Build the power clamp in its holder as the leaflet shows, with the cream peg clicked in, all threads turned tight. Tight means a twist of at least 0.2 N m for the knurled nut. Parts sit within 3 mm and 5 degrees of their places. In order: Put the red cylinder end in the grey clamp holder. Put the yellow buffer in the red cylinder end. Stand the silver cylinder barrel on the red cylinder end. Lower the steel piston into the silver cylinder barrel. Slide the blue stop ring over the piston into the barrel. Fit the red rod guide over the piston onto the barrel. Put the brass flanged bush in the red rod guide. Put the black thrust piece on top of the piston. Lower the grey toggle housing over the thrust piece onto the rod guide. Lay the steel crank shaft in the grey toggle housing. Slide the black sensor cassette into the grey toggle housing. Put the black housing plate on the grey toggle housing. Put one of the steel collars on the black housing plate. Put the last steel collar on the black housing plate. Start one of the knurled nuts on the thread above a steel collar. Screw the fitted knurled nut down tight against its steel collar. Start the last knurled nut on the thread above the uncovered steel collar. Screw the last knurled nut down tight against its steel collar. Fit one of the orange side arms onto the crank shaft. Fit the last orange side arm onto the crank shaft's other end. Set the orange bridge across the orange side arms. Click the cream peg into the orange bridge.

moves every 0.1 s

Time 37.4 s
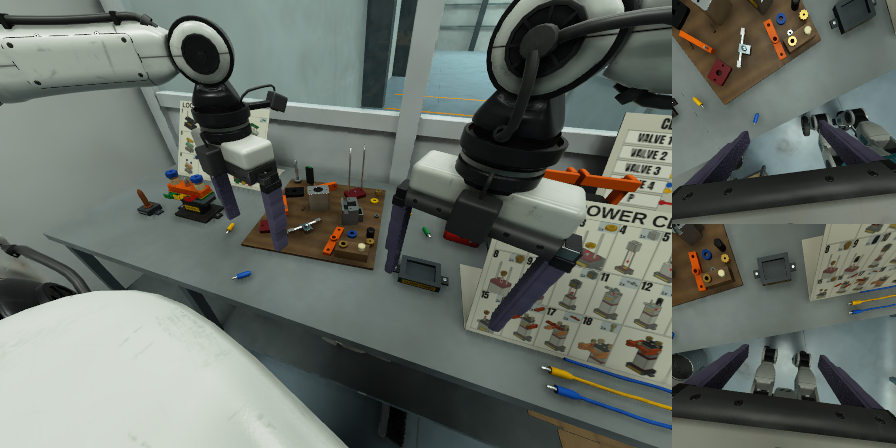C540 R532569298500600500578500438128e580494240 L461573335500600500578500438128e391510309 E538540

hold
R500497500 L500497500
R500490500e500491500 L500490500e500491500
R500483500e500482500 L500483500e500482500
R500481500e500479500 L500481500e500479500
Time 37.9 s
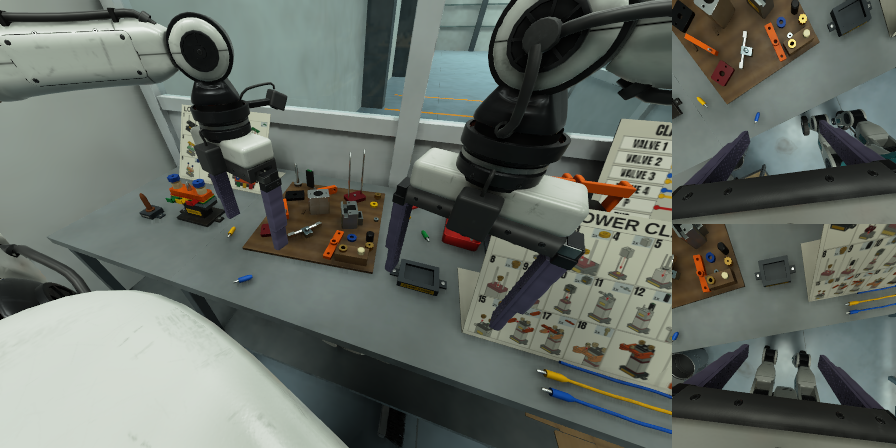C540 R533568298500600500578500438128e580495240 L461572335500600500578500438128e391511309 E538540

R500485500e500484501 L500485500e500484501
R500492500e500491501 L500492500e500492501
hold
hold
hold
hold
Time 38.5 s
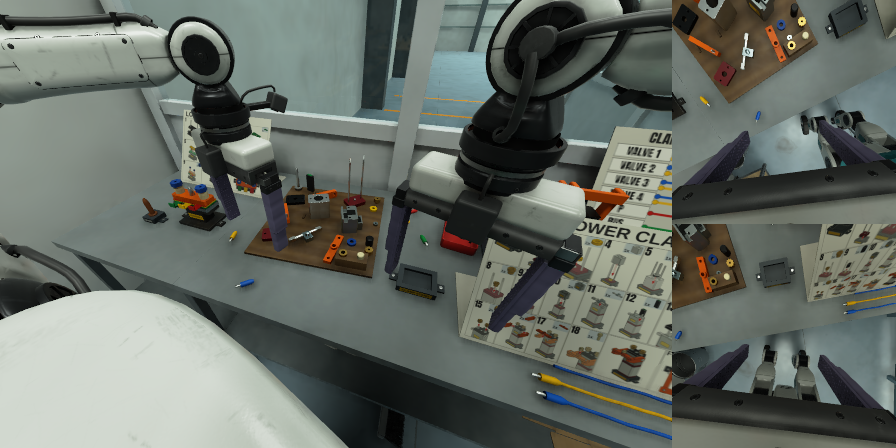C540 R532569298500600500578500438128e580494240 L461573335500600500578500438128e391510310 E538540

hold
hold
L500500501500499499500
L499500501499498498500
L498501501499498498500e496505498
L498501502499497498500e496504497
